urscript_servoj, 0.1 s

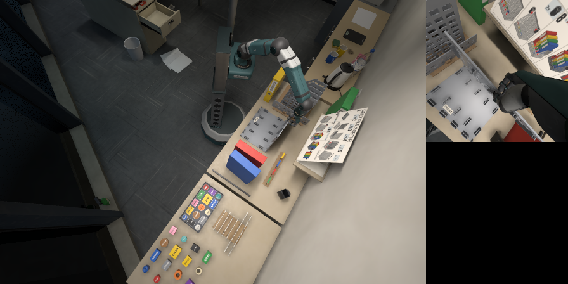R joints 52 41 81 58 -27, 386 -425 1086, -54 26 -80, 72 -34 -60, 0, tips 20 61 115, 23 73 101, 4 75 106. Torso joints 761. Base. Camera -101 -1117 2286, -1 37 -93, 100 9 3
servoj([0.9128, 0.7173, 1.4073, 1.0169, -0.4662])
rq_move(255)
set_thumb([0.020, 0.061, 0.115])
set_index([0.023, 0.073, 0.101])
set_middle([0.004, 0.075, 0.106])
set_torso([0.761])
set_base([0.000, 0.000, 0.0000])

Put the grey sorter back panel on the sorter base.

servoj([0.9169, 0.7181, 1.4147, 0.9973, -0.4703])
set_thumb([0.022, 0.068, 0.109])
set_index([0.023, 0.072, 0.101])
set_middle([0.005, 0.074, 0.106])
set_base([0.000, 0.000, 0.0001])
